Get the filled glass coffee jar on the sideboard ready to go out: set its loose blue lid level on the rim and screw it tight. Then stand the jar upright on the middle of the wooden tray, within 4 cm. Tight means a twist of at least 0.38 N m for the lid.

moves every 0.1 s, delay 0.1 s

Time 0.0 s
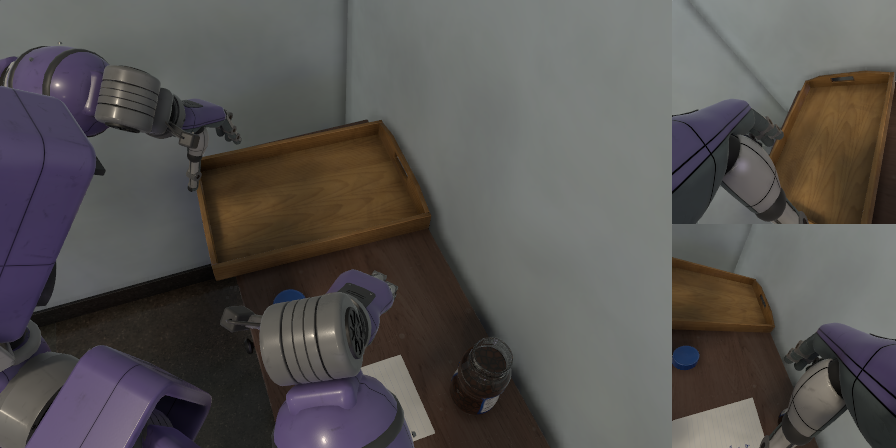C553 R503654325500600500545500589096t515488623i521606624m504606625r487607622e506660255 L450662406500600500455500411096t515512623i521394624m504394625r487393622e369632407

hold
R500497500 L500497500
R500491499e504496506 L500490499e501494500
R500482499e504489507 L500481499e501486499
R499475500e504481507 L500475500501500500500e500480497
R499475500500500500500e504480507 L499475500e500481497
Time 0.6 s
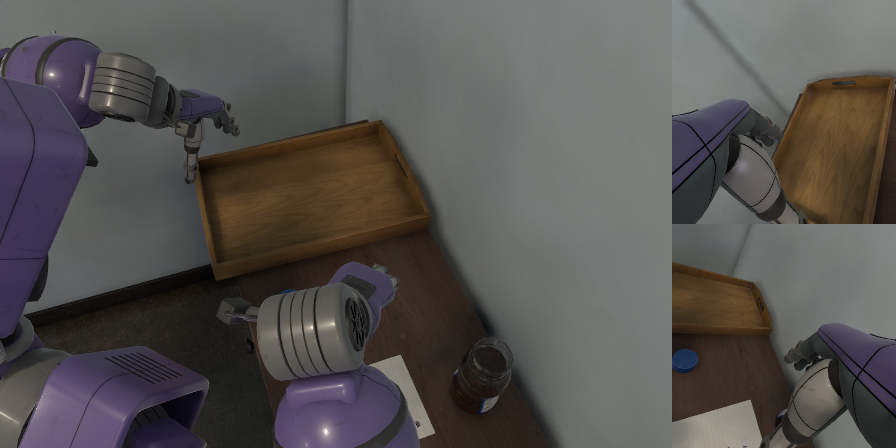C553 R503647324499600500545500589096t515488623i521606624m504606625r487607622e507656257 L450655405500600500455500411096t515512623i521394624m504394625r487393622e369626406

R500477500e502481505 L500476500e500482497
R500481500e501483501 L500482500e500484498
R500482500e500482501 L500482500e499483498
R500481501e500482500 L500482500e499483498
R500485501e500484499 L501486500e499485499
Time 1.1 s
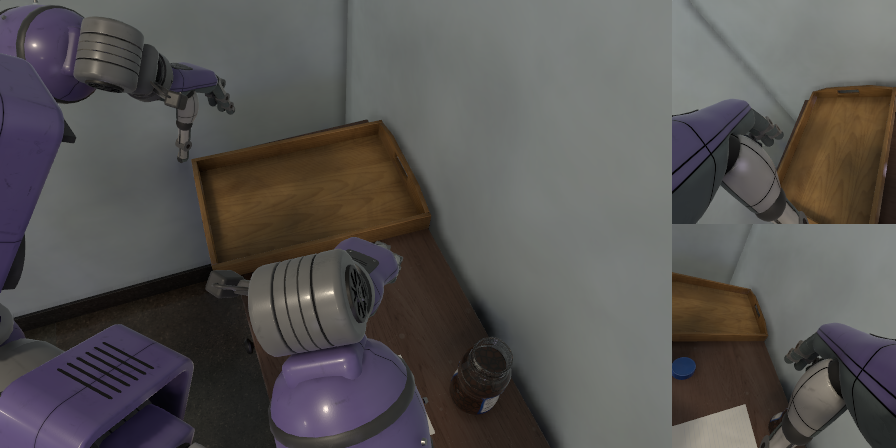C553 R503635324500600500545500589096t515488623i521606624m504606625r487607622e508645259 L450643405500600501455501411096t515512623i521394624m504394625r487393622e369617404

R501493501e499491498 L501494501499500500500e499490500
R501499501e500497499 Le499497501
hold
L500500500
hold
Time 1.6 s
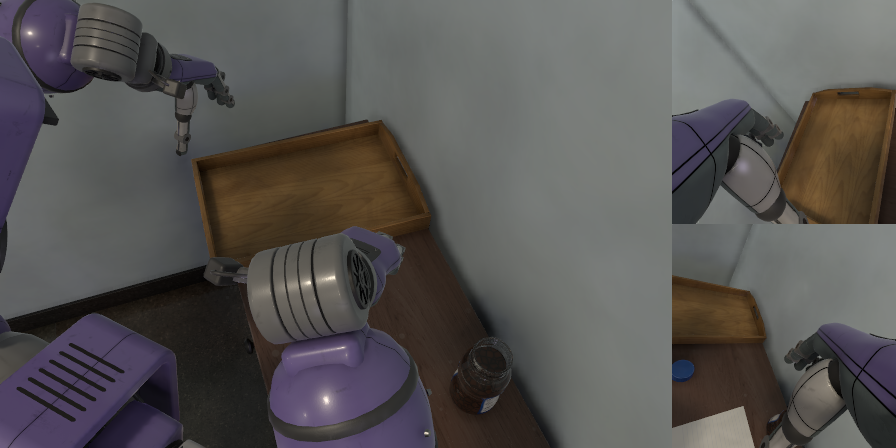C553 R503634325500600500545500589096t515488623i521606624m504606625r487607622e508643258 L450642406500600500455500411096t515512623i521394624m504394625r487393622e369615404

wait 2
Li501500500r500513502
Li502500500m501500500r500540494
Li502500500m502500500r502561468
Lm502500500r503551450
Lr503524453
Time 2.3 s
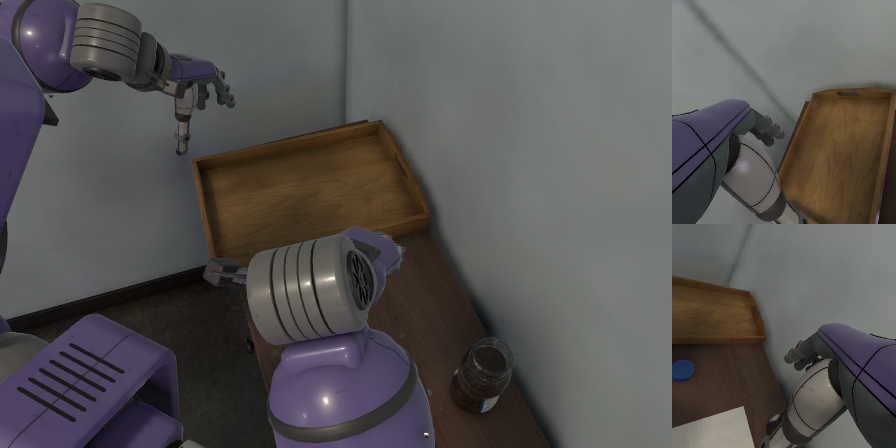C553 R503634325500600500545500589096t515488623i521606624m504606625r487607622e508643258 L450642406500600500455500411096t515512623i523394624m506394625r489456592e369615404

hold
hold
R505507499503503502500t500501500i500499500m500499500r500499500 L500505499500491500500e505496497
R511515498506506503500r500496500 L499510497500480500500e510484490
R517523497510510505500t500510503i500495502m500497501r500496500 L500514494500471500500e515475483
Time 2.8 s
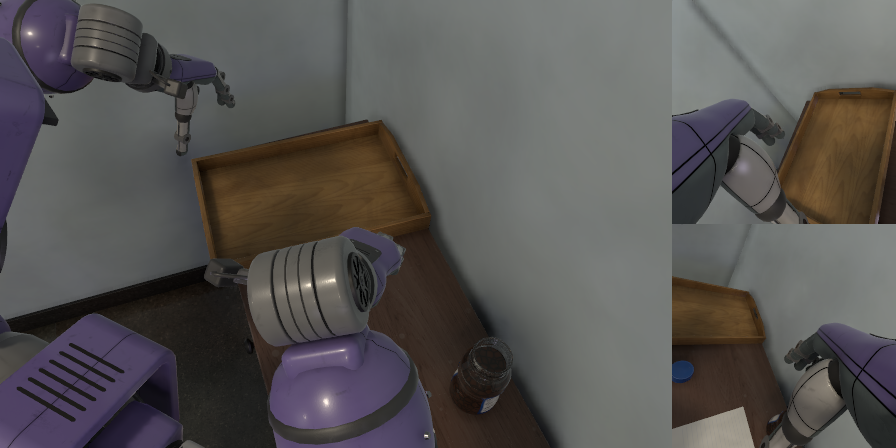C553 R505637325497600504548497587096t515489623i521604624m504606625r487605622e507648257 L450644405500600500468500405096t515512623i523394624m506394625r490460567e371612403

R521528496513512506500t500503501i500497501m500496500 L500518493500464500500e523474478
R523532496514513507500e484555493 L500521493500458500500e531482476
R525534496515514507500 L499522493500455500500e535488476
R525534496515515507500 L499521492500455500500e535497479
R524535496515515507500 L499521492501455500500e535513487
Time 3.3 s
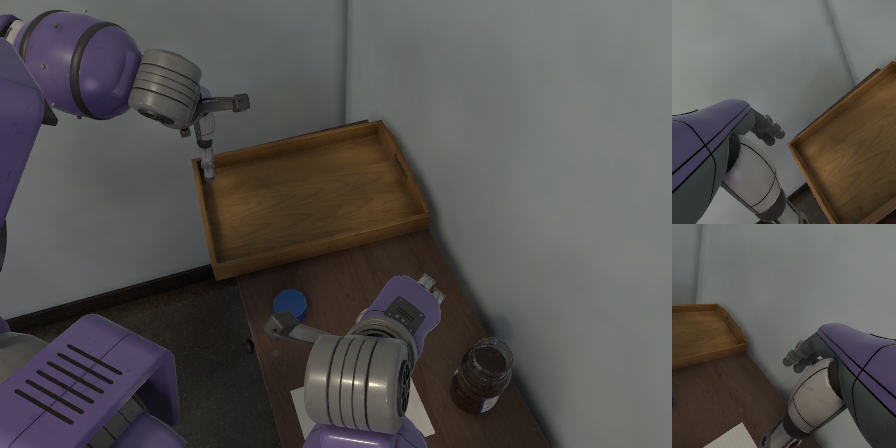C553 R516651323490595529567485573094t515492624i521601625m504602625r488602622e498676253 L450654402500600499534499406096t515512623i523394624m506394625r490460567e386604391

R524535496515515508500 L499522493500455500500e533516488
R524536496515515508500 L500524493500455500500e531511484
R524536496515515507500 L500522493500455500500e526505481
R524536496515515507500 L500522491500455500500e525508483
R524535496515515507500 L501522492500455500500e521514488
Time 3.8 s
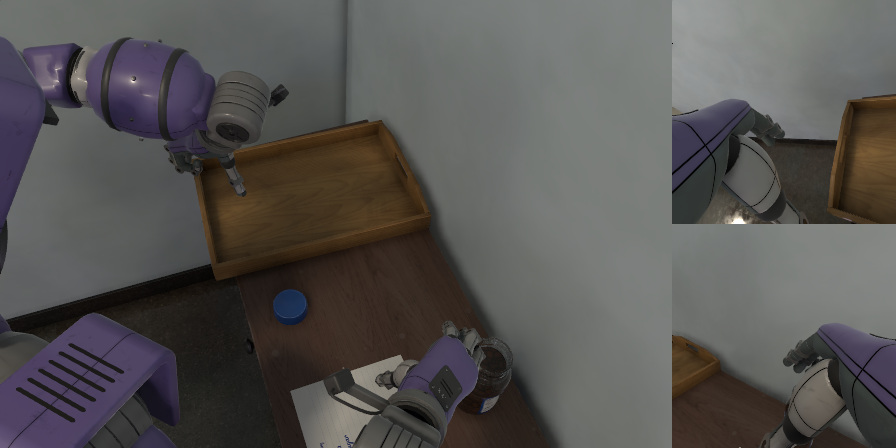C553 R528670322490582557586479546094t515492624i521601625m504602625r488602622e480699255 L450666398500600500592500461096t515512623i523394624m506394625r490460567e401610383

R523535497515515507500 L503524492500455500500e518519493
R523535497515514507500 L505524492500456500500e513523499
R523535497515514507500 L506523491500456500500t500497501i500506501m500503500e506528508
R523535497515515508500 L507524490500456500500t500492501i500508501m500508500e499533517
R523535497514515508500 L509524490500456500500t500490501i501507501m500510500e494535521
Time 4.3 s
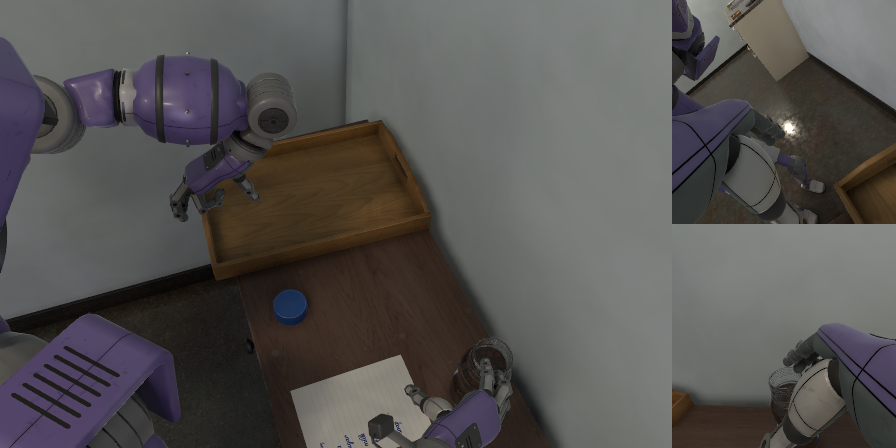C553 R541688321498562579597483516094t515492624i521601625m504602625r488602622e463714265 L452678393500600501591500542096t515511623i523398625m506396625r490460567e407623384

R523536497515515507500e488510514 L512526490500454500500t500495500i501505500m500505500e489535523
R522534497514515507500e480513528 L515526489500455499500t500499500i500501500e485533522
R519532497513514506500e483511535 L518526487500455499500t500493501i500505500m500504500r500499498e483534521
R515526500511511505500 L522526488500455499500t500498500i500501500m500502500r500500499e482530518
R512520499508508504500 L524528487500455499500e481527517
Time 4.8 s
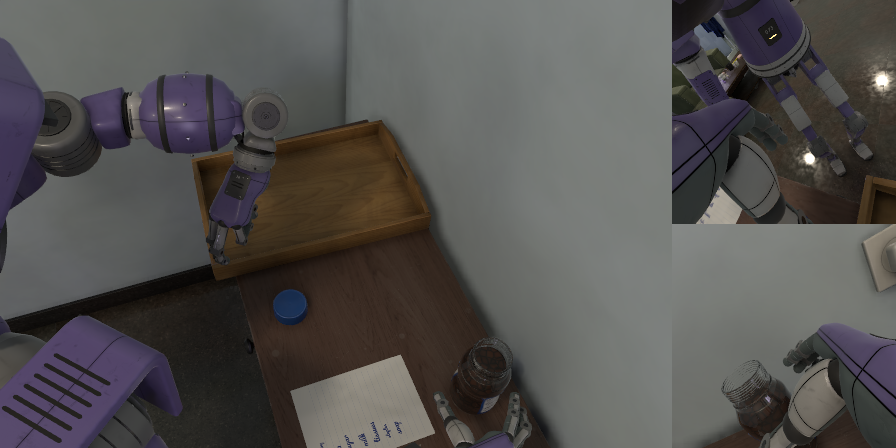C553 R553705320514540591599495487094t515492624i521601625m504602625r487602622e454720278 L460692387499600501530500595080t515500625i524406626m506405625r490460566e400641395

R509513498505506503500 L525527486500454499500i500498500r500500501e479524516
R504507499502503502500 L524528486500455499500
R501501500501501500500 L524526487500456498500
L522524488500462498500
L519520489500467499500
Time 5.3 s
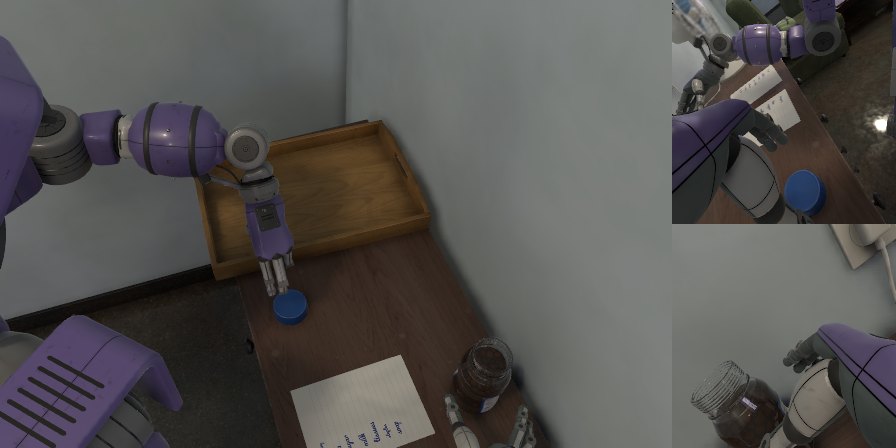C553 R556710319519534592598500480094t515492624i521601625m504602625r487602622e453721281 L472707380499600500451500587082t515501624i524405626m506405625r490460566e391649401

L514515492501476499500
L508510495501484499500
L504505497500492499500
hold
hold
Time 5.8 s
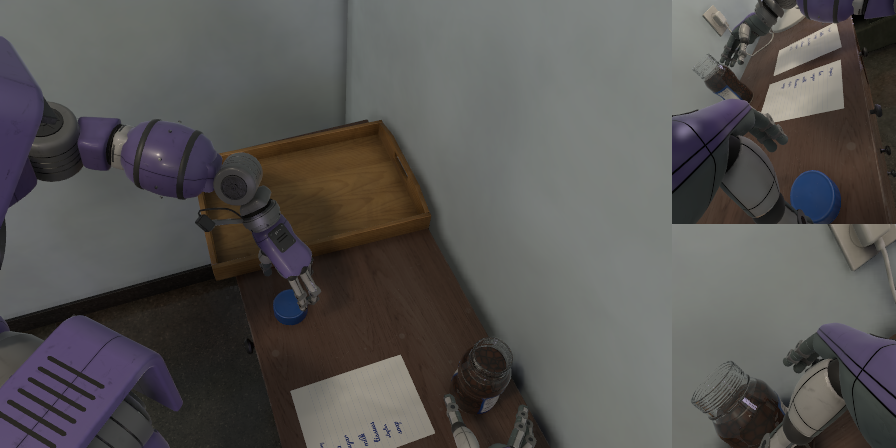C553 R556710319519534592598500480094t515492624i521601625m504602625r487602622e453721281 L478713376500600500425500566082t515501624i524405626m506405625r490460566e391648402

hold
R501503508t500503501i500499500m500499500r500498500 L500508501t500496500i500504500m500504500
R502507516t500508502i500496501m500498500 L500517501501500500500t500491501i500503500r500500499
R504511525t500502500i500499500m500499500r500499500 L500527501t500497500i500501500m500502500r499500500
R505513529t500504501i500498501m500499500 L500531501t500495500i500502500m500503500r500500499
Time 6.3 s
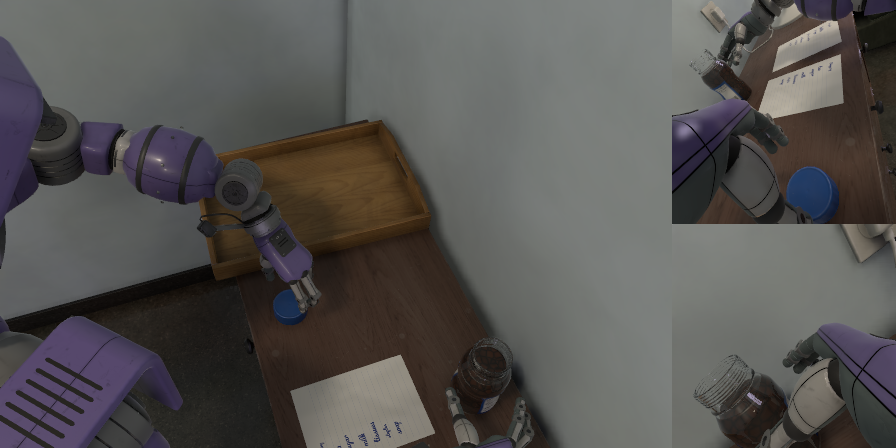C553 R557713325519534592598500480087t515497626i521599626m504600625r488601622e453721285 L478719377500600500425499566073t515496625i524407626m506408625r490460566e391652401

R504512528t500496499i500502499 L500530501t500502500i500501500m500501500r500500501
R503511522t500499499i500499499m500497500r500497500 L500525501t500499500i500502500m500503500
R502508516t500500499i500496499m500495500r500495500 L499518500t500497500i500504500m500505500
R501505511t500504499i500500499m500493500r500493500 L500511500t500493500i500507500m500507500
Rt500509500i500507498m500489500r500489500 L500505501t500489500i500511500m500511500r500500499
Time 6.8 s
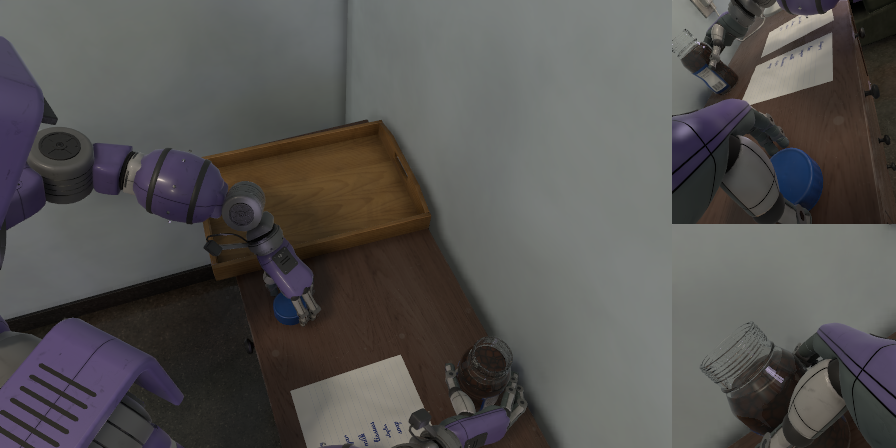C553 R559718336519534592598500480083t515497625i521596626m504595625r488596622e454721291 L478731377500600501425499566064t515493625i524412626m506414625r490460567e392659399

Rt500511500i500508499m500488500r500488500 Lt500489500i500512500m500512500
Rt500512500m500488500r500488500 Lt499500500i500499500m500501500
R500500500t500506500m500501500r500501500 L500501500t500487499i499503500m500504499r500500499
Rt500511500i500492502m500499499r500502500 Lt501474496i499508499m500509497r500500497
Rt501524499i500485503m500495499 Lt502466494i499515499m500515497
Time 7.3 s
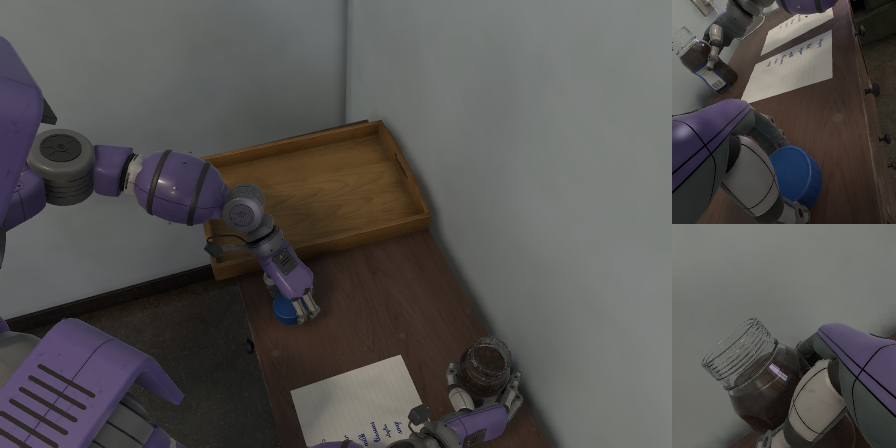C553 R559718337519534592598500480075t515505624i521602625m504588625r488590622e454721292 L478731377500600501425500566059t515490624i524416626m506416625r490460565e392660399

Rt502532496i499480503m500490498r500495500 Lt503469494i499515498m500516496r500500497
R500499500i499486502m500489499r500494500 L500499500t503467493i499518498m500518496r500500497
R494492503500499500500t502532495i500487501m500487498r500493500 L498490501
R486484507500497500500i500488501 L496479503i498517498r500500497
R478473511500495500500 L493467504
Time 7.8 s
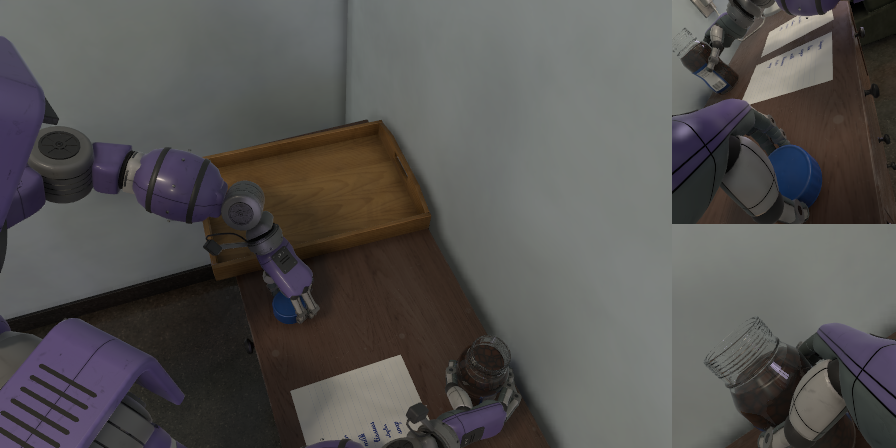C553 R556715338517535592598500482068t515507625i520593627m503587625r487589622e452721292 L477727378500600501425499566057t515489624i524417625m506417625r490460560e391657401

R472467514500493500500i500491501e495502495 L491460504r500499497
R467468517500491500500e497501478 L489457506
R462472520500489500500e499499462 L487457508500500501500
R457481523501487500500e499495454 L484457510r500499499
R455489524501486500500e500492453 L481459510501500502500
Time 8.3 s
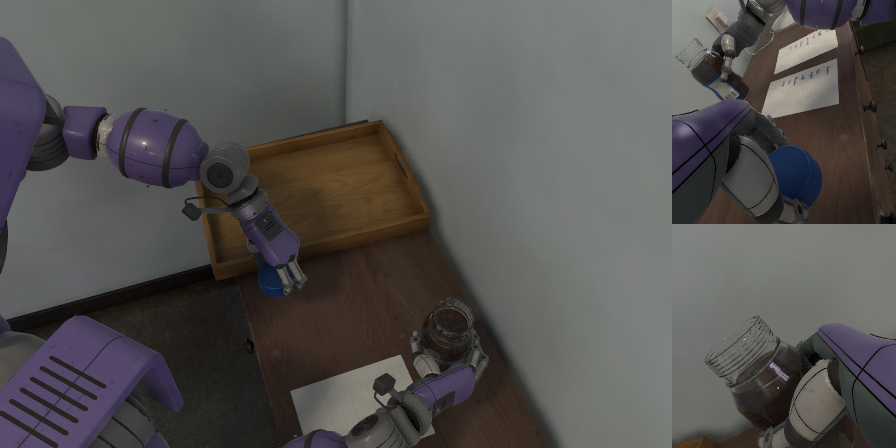C553 R537701348501535594600500499068t515507625i520593627m503587625r487589622e450721279 L471705382499600501425499566057t515489624i524416625m506417625r490458557e383643406

R454495524500485500500e500492463 L480459511
R456497523500485500500e497496480 L481461511501501502500r500499499
R455498525500485500500e495499491 L480459513501501502500
R455498525501486500500 L480460512501501502500
R454498525500485500500 L480460512501500502500
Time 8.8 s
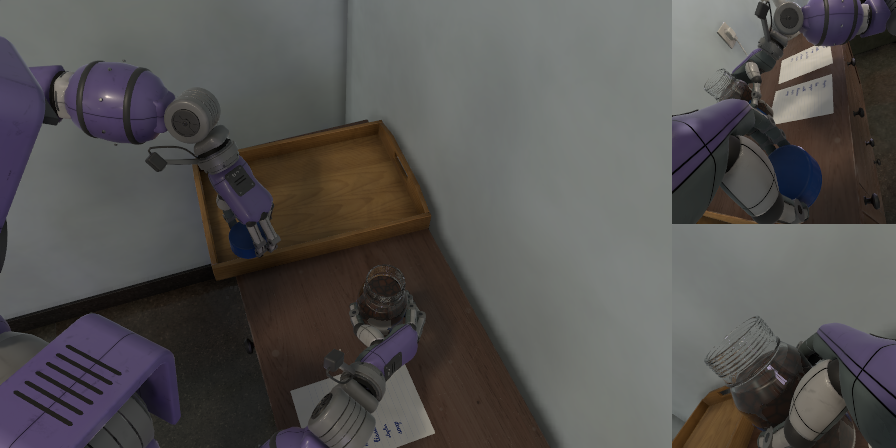C553 R513700361477535591597500524068t515507625i520593627m503587625r487589622e448719269 L460684388497600504426495567057t515489624i524416625m506417625r490457556e373630408

R454497524500485500500 L480460511501500502500
R457497524500486500500 L482463510501500502500
R456497525500485500500t501532495i501491501m501487499e507499500 L483466510502501502500
R455497525500485499500e513497498 L486473508
R456498524500486500500e511499503 L490481506
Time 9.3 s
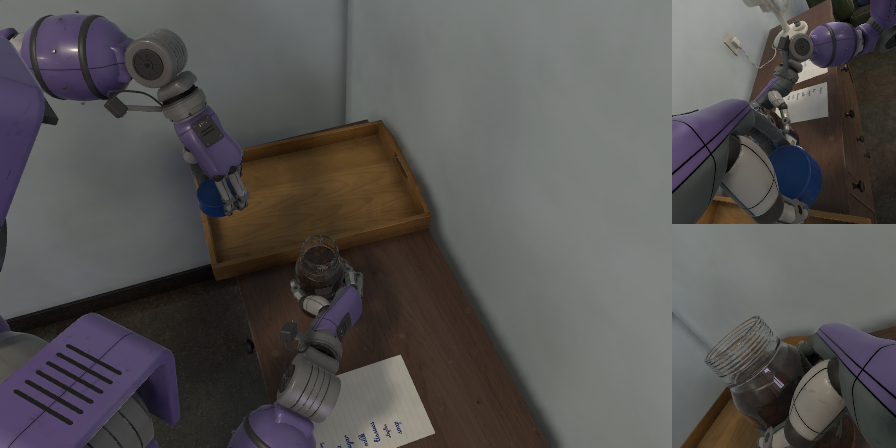C553 R487699375453535581587500550067t514507625i520593627m503587625r487589622e450719269 L451665394494600506427492567057t515489624i524416625m506417625r490457556e365621408

R456498524500486500500e507503512 L492490505501500502500
R456497525500485500500 L492497505502500502500
R456497525500485500500 L492502505502500502500
R456497525500486500500 L493504504502501502500
R455498525500486500500 L494506503502501503500
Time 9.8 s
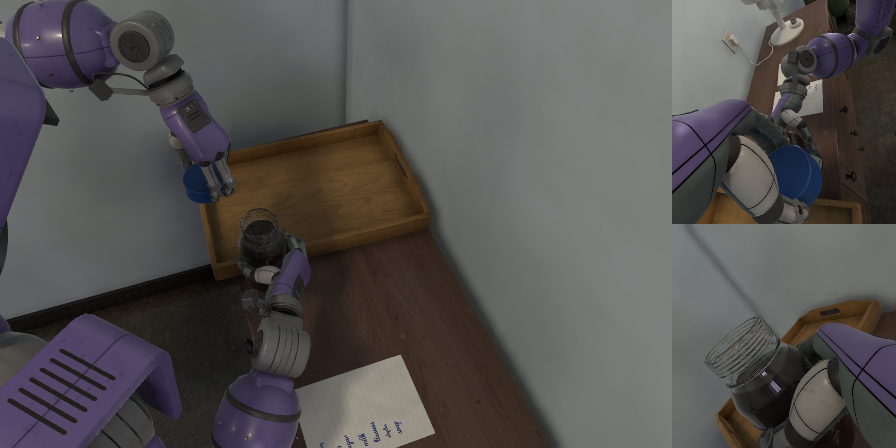C553 R463699388434535566571500571067t514507625i520592627m503587625r487589622e453721278 L447663396491599509427487568057t515489624i524416625m506417625r490457556e363620408

R456498525500486500500 L495507502
R461498522500488500500 L496507501501500502500
R467497519500490500500e505500522 L497507501
R476498514500492500500e512497514 L498507501502501501500
R485499509500494500500e511497509 L498506501
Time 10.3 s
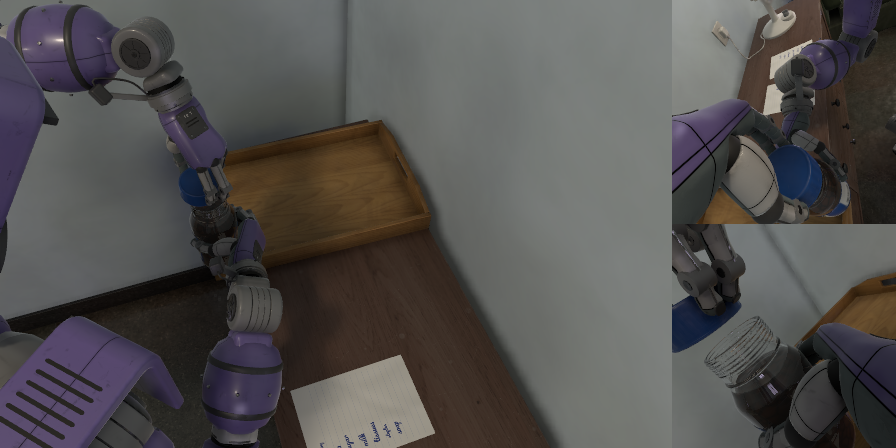C553 R442698399420534550553501585067t514507625i520592627m503587625r487589622e456721290 L444667397488599512429483568057t515489624i524416625m506417625r490457556e362620408

R493499504e505499505 L499504500501500501500
hold
hold
hold
L500500500
L498501501500500501500
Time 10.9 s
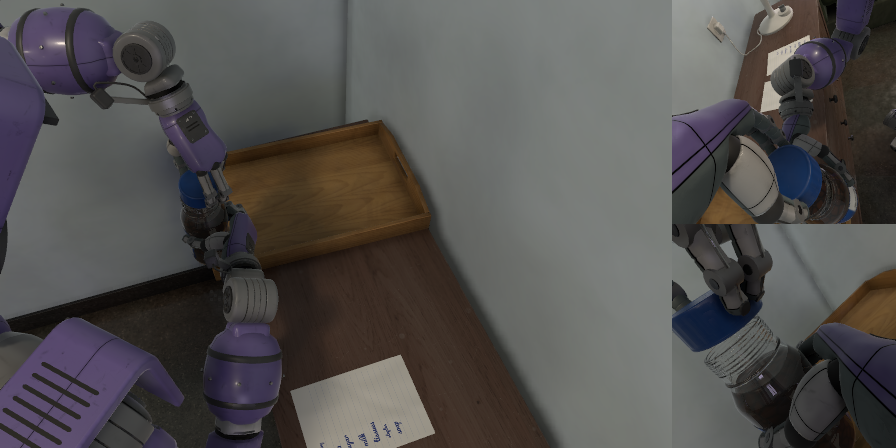C553 R441698400420534549552501585067t514507625i520592627m503587625r487589622e457721291 L444668398487598513429482568057t515489624i524416625m506417625r490457556e362620408

L497503502500500502500
R500499500 L497504502500500502500
L499505501
L499504501
L498503501
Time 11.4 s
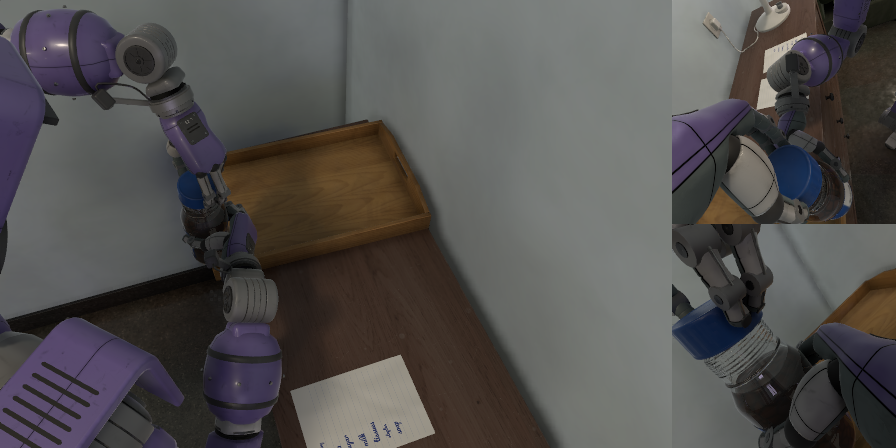C553 R441698400420534549552501585067t514507625i520592627m503587625r487589622e457721291 L443670398485598513429480568057t515489624i524416625m506417625r490457556e362621408

L497501502
L497500503
Ri501493501 L497501503
L498502502
L498504501499500499500
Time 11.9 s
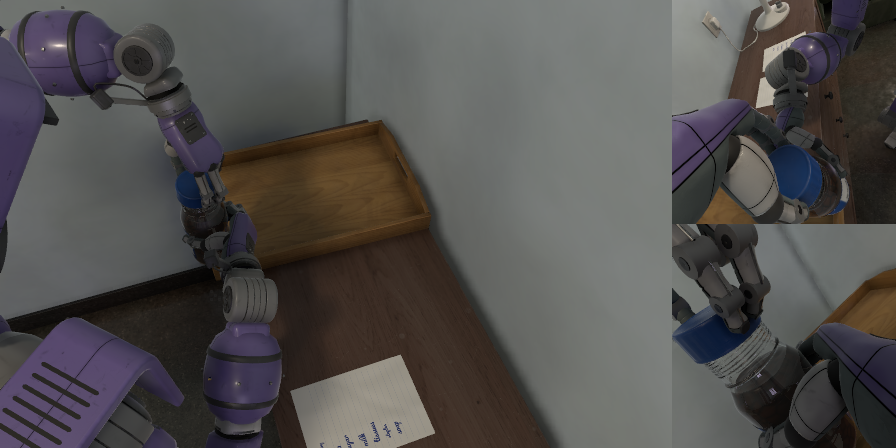C553 R441698400420534549552501585068t514507625i521593627m503587625r487589622e457721292 L442670400485598512429481568057t515489624i524416625m506417625r490457556e361622409

L499504501497500497500
L499504501496500495500
L499505501495500495500
L498506501495500495500
L499505501495499494500
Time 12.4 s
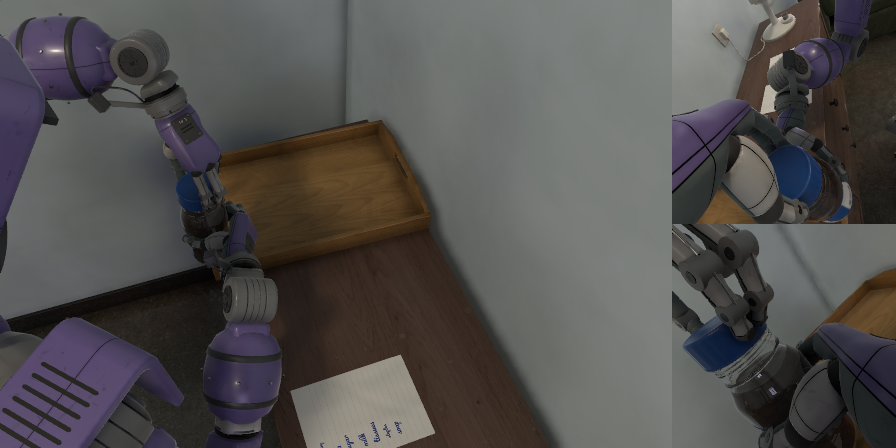C553 R441698400420534549552501585068t514507625i521593627m503587625r487589622e457721292 L442673400493600505428491569057t515489624i524416625m506417625r490457556e357627410

L499505501495499495500
L499505500496500497500
L499504500
L500502499
L500501499500500499500
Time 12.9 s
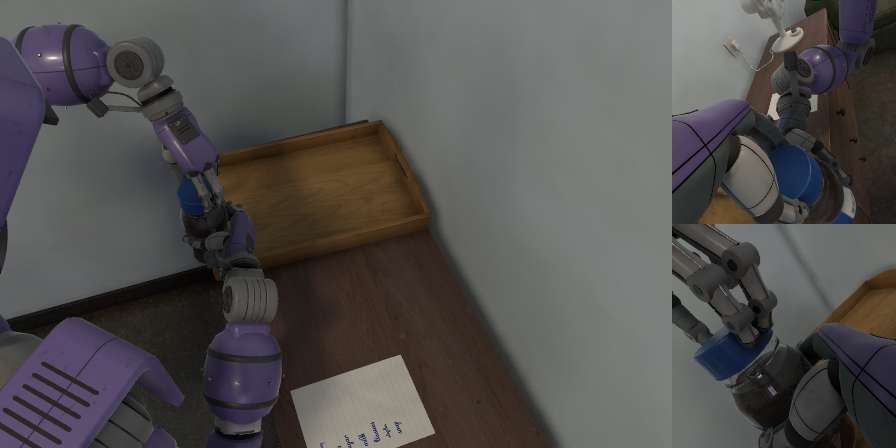C553 R441698400420534549552501585068t514507625i521593627m503587625r487589622e457721292 L442675400498600500427499569057t515489624i524416625m506417625r490457556e355630411

hold
hold
L500500500500523500500
L500501500499546500500
L502502500499554501500
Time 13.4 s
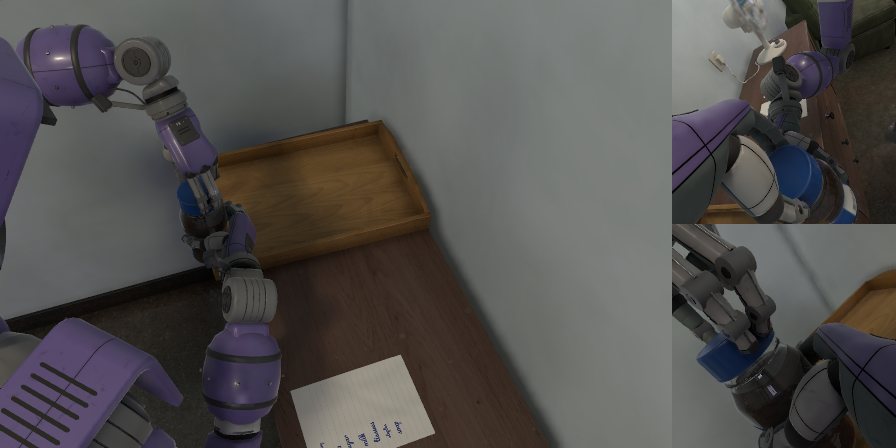C553 R441698400420534549552501585068t514507625i521593627m503587625r487589622e457721291 L441676400499600499452500588057t516489625i524416625m506417625r490457556e362633411

L501501500499557500500
L500501499500557500500
L500501499500556500500e552489478
Re501500500 L501501498500553501500e544473473
Rt503532495i500493501m502487499 L501500498500552500500e540461469
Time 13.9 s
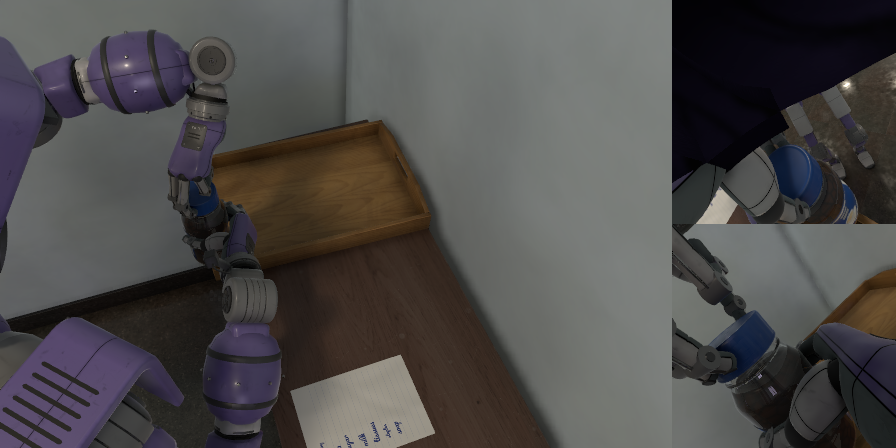C553 R441698400420534549553501585068t514507625i520593627m503587625r487589622e457721291 L442676400499600499550501587057t517489624i524417625m506417625r490457556e389630401

L500500499500552500500e532461467
L499500500500554500500e522468471
L498501500499556501500
L499500500499556501500e499488494
L499501500499556500500e491496506
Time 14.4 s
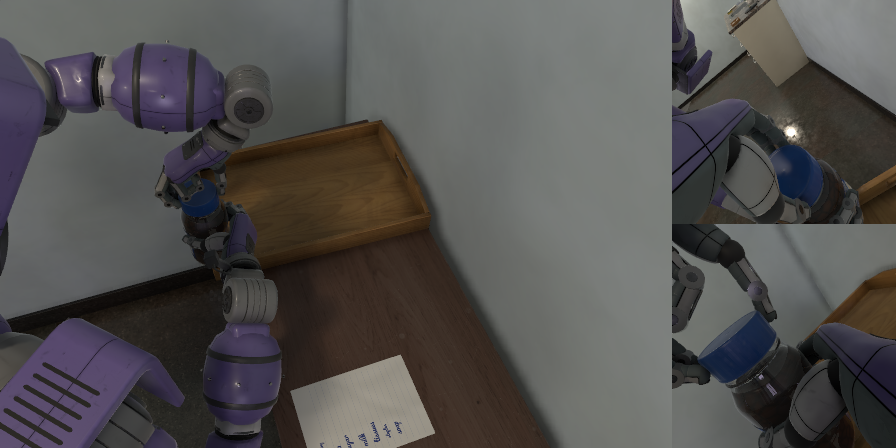C553 R441698400420534549552501585068t514507625i520593627m504587626r487589622e457721291 L442676399498600499600502507057t517489624i524417625m506417625r490457556e398616390

L499501500499557500500t500467493e482503515
L499501500499556499500
L500500500500557499500e475479506
L499500499500556499500e471474504
L499500499499556500500
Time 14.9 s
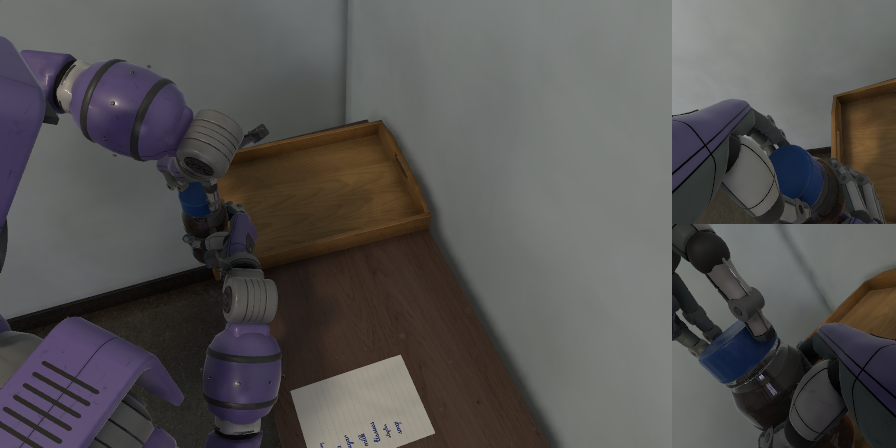C553 R441698400420534549552501585068t514507625i520593627m504588626r487589622e457721291 L442676399499600500557501418057t517489624i524417625m506417625r490457556e387610395

L499501500498556500500
L499501500499555500500t499467493i499517498
L499500500499546500500
L499500499499535499500
L500501500499529499500
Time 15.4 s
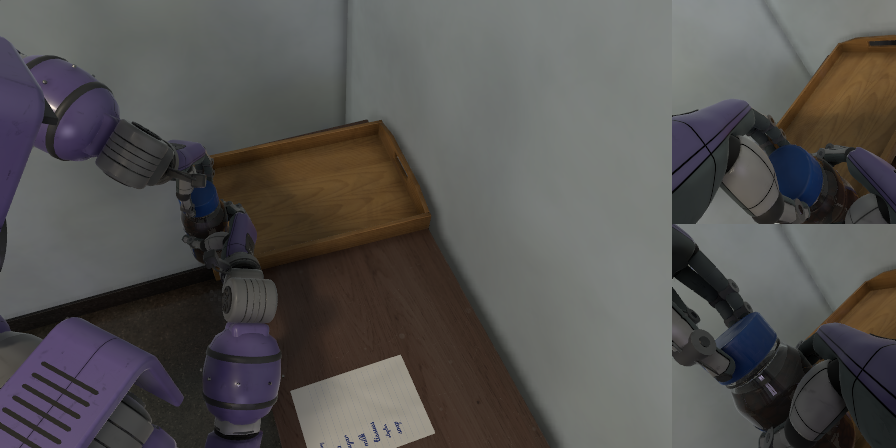C553 R441698400420534549552500585068t514507625i520593627m504588626r487589622e457721291 L441676399498600500467499406057t516489624i524416625m506417625r490457556e367610403

R501499500 L500501500499527500500
L499501500499527500500
L499501500498527500500
R500499500500499500500t504532495m500487498 L499501500498528499500t495467493m501516497
L500501500499527499500t492468493
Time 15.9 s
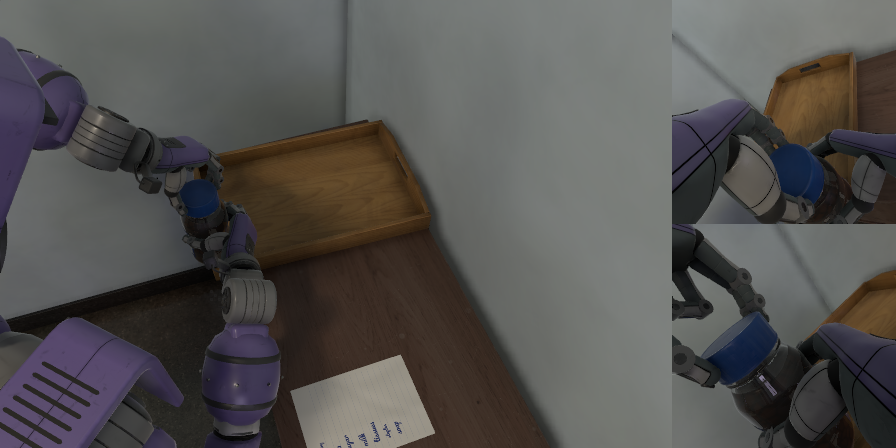C553 R441698400421534550553500585068t515507625i520592627m504587625r487589622e456721291 L441676400498600500426499432057t522489624i523416625m505418625r490457556e354615407

L500501499499522500500
L500500499499515500500t489468493i500519498
R501499499500500500500 L500500500500495500500
Lt489468493
L500500499500496500500
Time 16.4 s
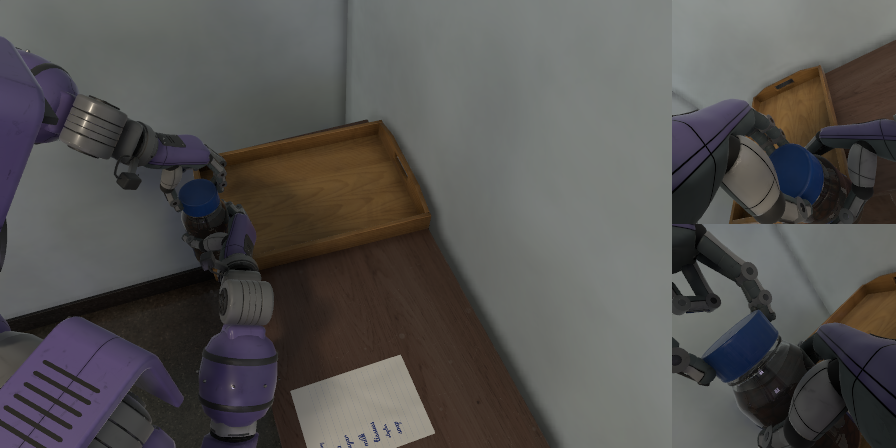C553 R441698400422534552555499584066t516508625i520593627m503586625r487589621e455721291 L442676400498600501422499437057t516488624i524416625m506416626r490457556e352616407

Rt501530495i501493501m501489499r500493500
L499501501
R501499500 L499501501499502500500
L499500500499505500500
L499500500500508500500
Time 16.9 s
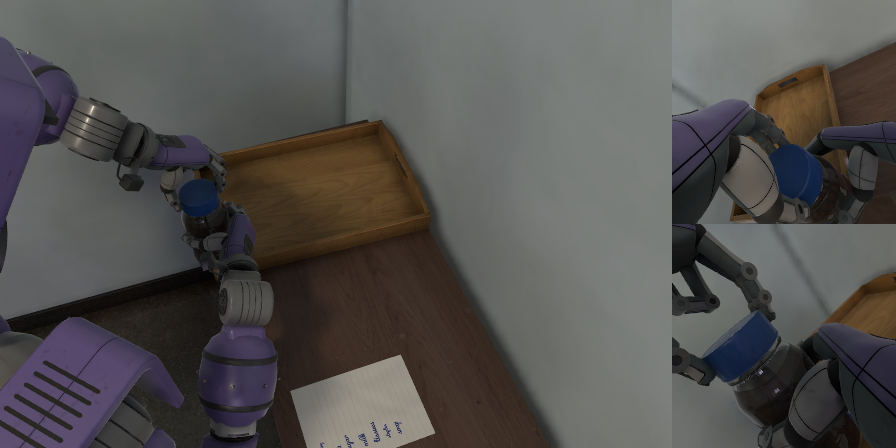C553 R441698400422534552555499584066t516509624i520593627m503586625r487589621e455721291 L442676400498600501420499439057t517488624i524416625m506416626r490457556e351617408

L499501500500508500500
Rt500530496 L500501500499507500500
Lt491468493m501518496
hold
hold
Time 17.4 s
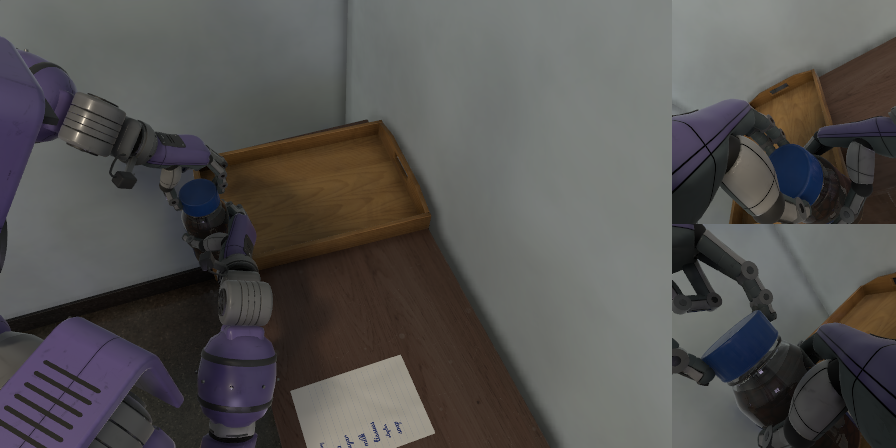C553 R441698400422534552555499583066t516509625i520593627m503586626r487589621e455721291 L442676400499600501416500445057t518489625i524416625m505417626r490457556e349618408

Lt495481497i500511499m501511498
Lt499497500i500502500m500502500
Lt500501500i500499500m500499500
Lt498501500i500499500m500498500
Lt498501500i500498500m500498500
Lt499502500i500498500m500498500
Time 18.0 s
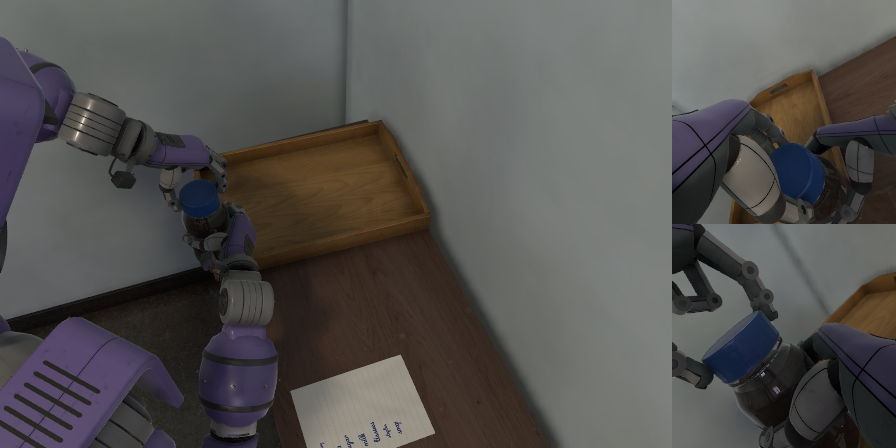C553 R441698400421534551554499584066t514509625i520593627m503586626r487589621e456721291 L441676400499600501416499446062t519491625i524413625m505415626r490457556e349618408

L500500500500501500500t499509500i500493500m501493500r500501503
Lt498510500i500490500m501489499r500502506
Lt498507500i500494500m501492500r500503507
Li500499500m501498500r500501506
L499495500t499500500i500503500m500502500r500500504
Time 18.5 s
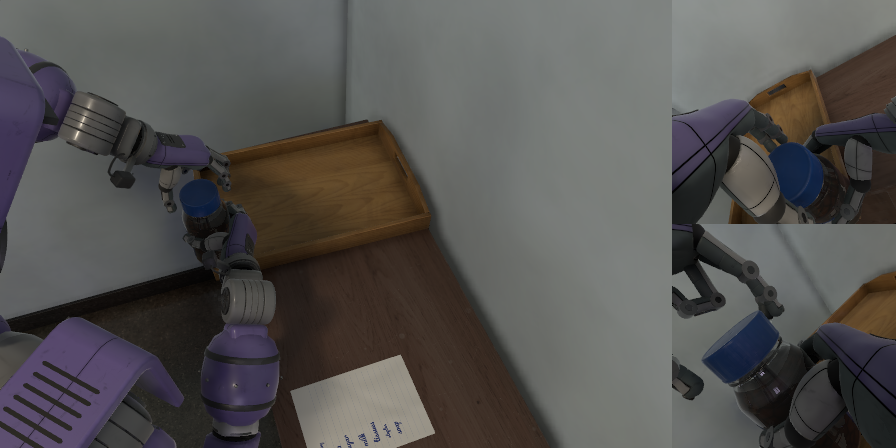C553 R441698400421534551554500584066t514509625i520593627m503587626r487589621e456721291 L441676400498600501415499447081t516500625i524404625m506404626r490460562e349618408

L499485500i500503500
L494475499
L482469498r500500501e480484492
R502499503 L472468498
R509499511 L467473498t499500500
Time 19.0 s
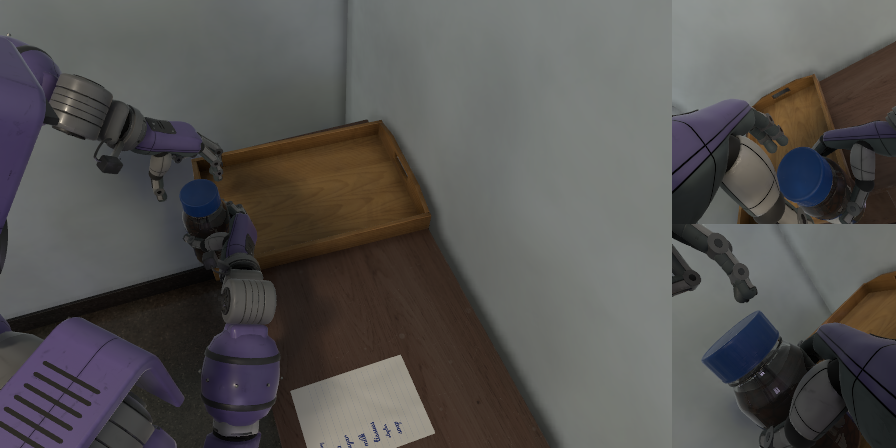C553 R441698400421534550554500584066t514509625i520593627m503586626r487589621e456721291 L437665400499600501415499447078t516500625i524407625m506406625r490459566e341613405

R517499521500501500500 L469482498
R525499530 L477488499
R530499535500501500500 L485493499
R533499539500502500500
R535499542
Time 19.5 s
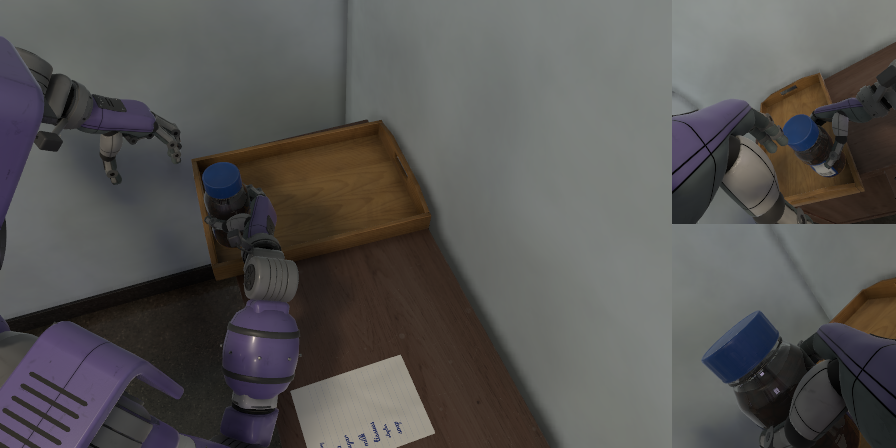C553 R453698414421534551554500584066t514509625i520593627m503587626r487590621e465717306 L424658399499600501415500447078t515500625i524407625m506406625r490459566e330613403

R534499541501502501500
R535499542 L500500500
R535500542500502500500
R534502541500503500500
R532509540
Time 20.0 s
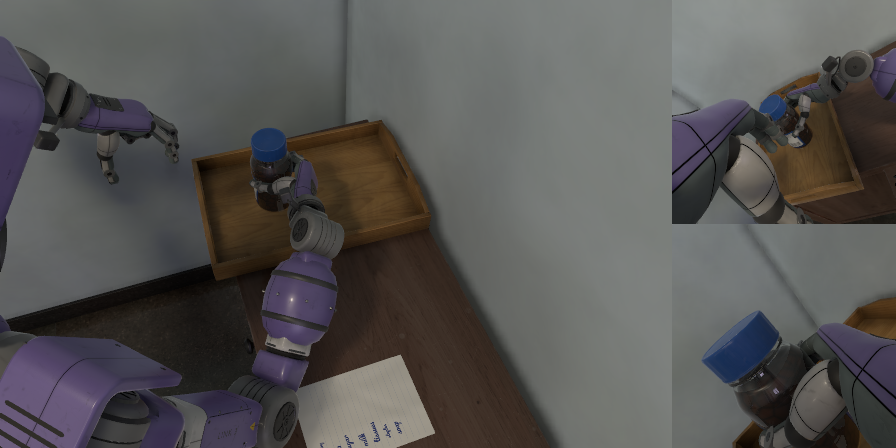C553 R471699436422532553556500583066t514509625i520593627m503587626r487590621e472706325 L424658399499600501415499447078t515500625i524407625m506406625r490459566e330612403

R527518535e509476530
R518527522e505484519
R510530509e498494509
R503524502e495500504
R500517500e496502501
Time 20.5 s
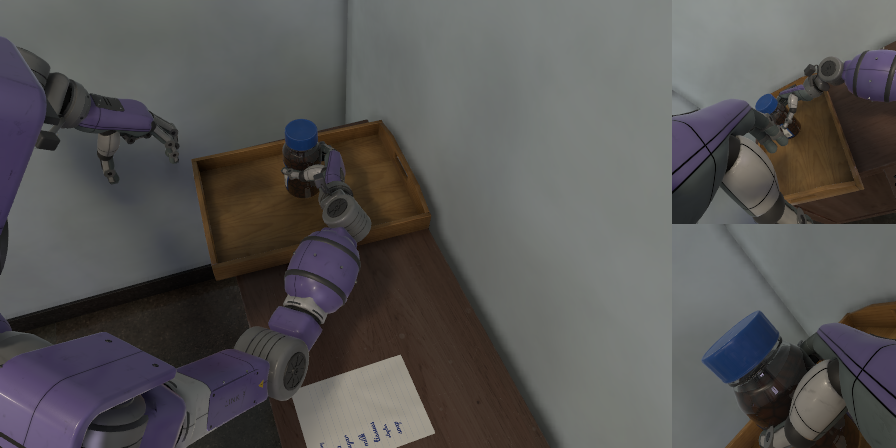C553 R482711449422532555558500582066t514509625i520593627m503587626r487590621e473699335 L424658399499600501415499447078t515500625i524407625m506406625r490459566e330613403

R499512500500501500500e497502500
R500508500
R500506499
R500503500
R500503500
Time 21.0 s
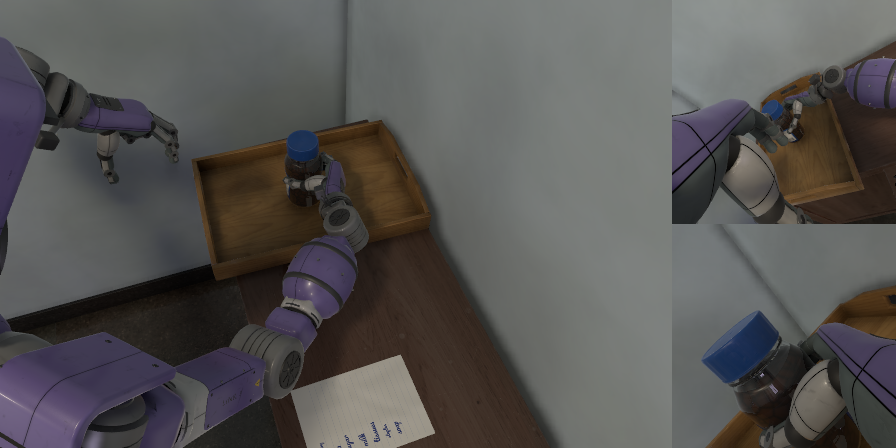C553 R481716449423531555558500581066t515509625i520593627m503586626r487590621e472699336 L424658399499600501415499447078t515500625i524407625m506406625r490459566e330613403

hold
hold
R500499500t499530495i500493501
R500499500500500500500
hold
hold
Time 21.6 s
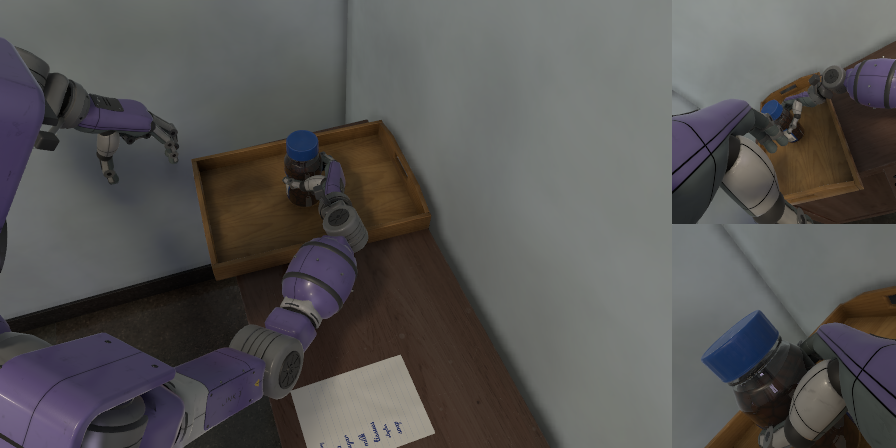C553 R481716449423531556558499581066t515509625i521593627m504586626r487589621e472699335 L424658399499600501415499447078t515500625i524407625m506406625r490459566e330613403

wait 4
R500500500t500524497i500495501m501491499r501493501
Rt500509500i500498501m500496500r500498500
Rt500499500i500501500m500501500r500501500
Rt500499500m500501500
Rt500499500i500501500m500502500r500502500
Rt500499500m500503500r500503500
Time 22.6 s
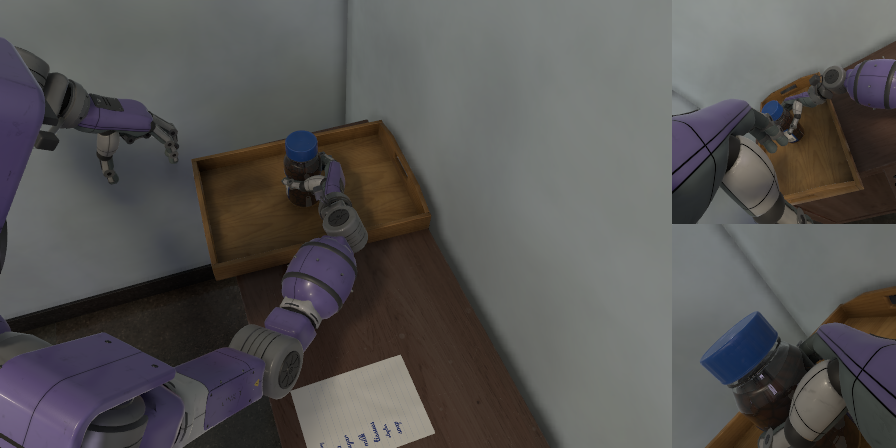C553 R481716449423531556558499581070t514506624i521595626m504588626r487591621e472699336 L424658399499600501415499447078t515500625i524407625m506406625r490459566e330613403

Rt501495500i500504500m500506500r500505500
Rt501486499i500508498m500512499r500509500
Ri500509497
Rt500493500i500507498
R501500499i500503499
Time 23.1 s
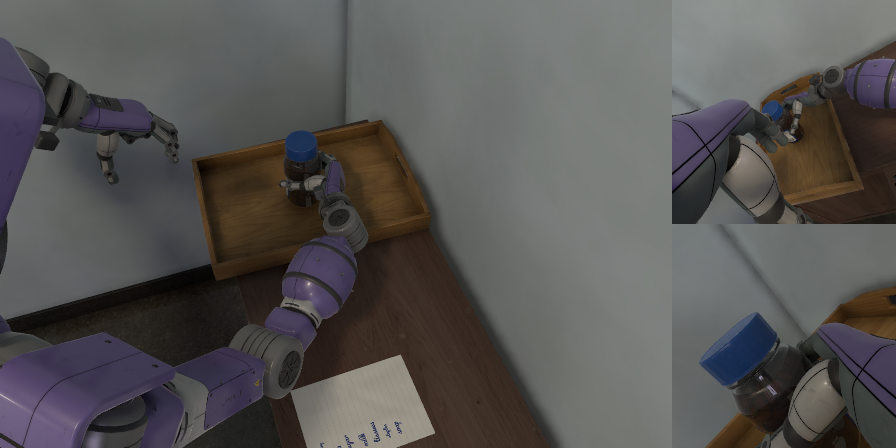C553 R481716449423531556558499581094t515493624i521605624m503600625r487600622e472699336 L424658399499600501415499447078t515500625i524407625m506406625r490459566e330613403

R507498495t500497499m501505500r500505500
R515496489499500500500i500499500
R525489482t500497499
R530482479i500499500m500501500
R528475480
